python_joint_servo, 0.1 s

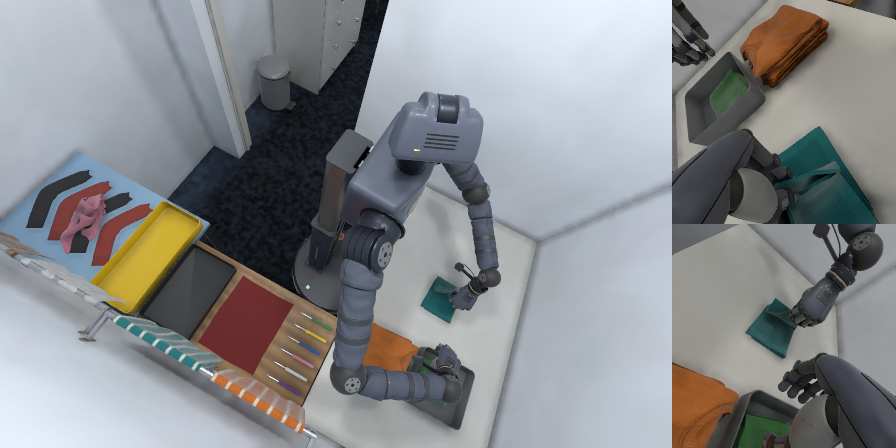R joints 35 55 -52 88 91 -60 -70, 488 -285 961, 7 -9 -99, 11 99 -8, 49, tips 15 15 124, 21 79 125, 4 78 125, -12 79 122, -28 81 109. L joints 48 12 -75 67 66 -60 -42, 489 -9 880, 0 25 -97, 0 97 25, 0, tips 16 -37 124, 21 -50 126, 4 -46 125, -12 -47 121, -28 -49 109. Torso joints 890. Base. Camera 48 -497 2085, -10 38 -92, 85 51 12
right.servo_j([0.618, 0.965, -0.914, 1.541, 1.584, -1.052, -1.219])
right.gripper.move(0.049)
right.move_thumb(0.015, 0.015, 0.124)
right.move_index(0.021, 0.079, 0.125)
right.move_middle(0.004, 0.078, 0.125)
right.move_ring(-0.012, 0.079, 0.122)
right.move_little(-0.028, 0.081, 0.109)
left.servo_j([0.830, 0.215, -1.316, 1.170, 1.143, -1.050, -0.733])
left.gripper.move(0.000)
left.move_thumb(0.016, -0.037, 0.124)
left.move_index(0.021, -0.050, 0.126)
left.move_middle(0.004, -0.046, 0.125)
left.move_ring(-0.012, -0.047, 0.121)
left.move_little(-0.028, -0.049, 0.109)
torso.move(0.890)
base.move(0.000, 0.000, 0.000)

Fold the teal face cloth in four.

right.move_thumb(0.015, 0.015, 0.125)
right.move_middle(0.004, 0.079, 0.125)
right.move_ring(-0.012, 0.079, 0.121)
left.servo_j([0.832, 0.123, -1.343, 1.065, 1.103, -1.045, -0.716])
left.move_thumb(0.022, -0.082, 0.096)
left.move_index(0.018, -0.022, 0.109)
left.move_middle(0.006, -0.034, 0.117)
